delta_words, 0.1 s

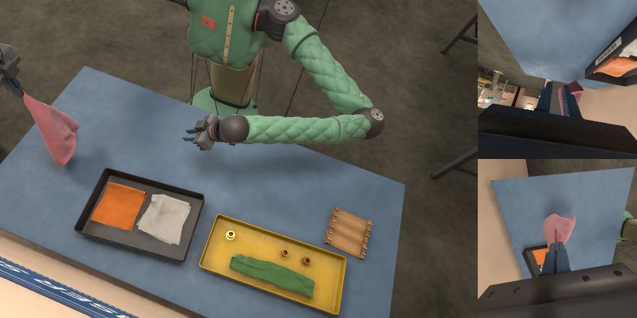R -545 708 536, 0 100 0, 21 0 98, 2. L -90 891 532, -73 64 26, -33 0 -94, 20. Base. Camera 1089, 8 89 45, 100 -9 0

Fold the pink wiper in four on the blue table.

R right 18 up 22 away 15 tipaway 0 close 2 L right 0 B500500500
